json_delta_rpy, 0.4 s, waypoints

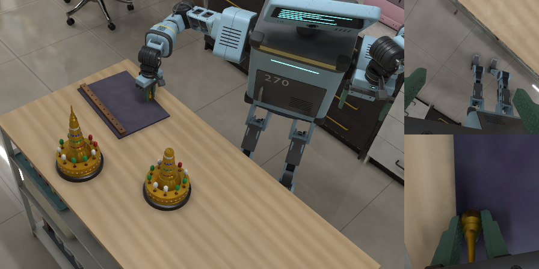R 170 -540 22, 0 1 -100, 94 -33 0, 24. L 364 234 427, 0 0 -100, 0 -100 0, 110. Base. Camera 1525 57 1356, -67 -17 -72, -34 94 9

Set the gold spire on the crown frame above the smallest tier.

{"right": {"position": {"x": 28.2, "y": 10.2, "z": 40.0}, "rotation": {"roll": 0.0, "pitch": -0.1, "yaw": 6.9}, "grip": 0.00}, "left": {"position": {"x": -0.5, "y": 0.8, "z": -1.0}}, "base": {"forward": -0.1, "left": 0.0, "turn_left": 0.0}}
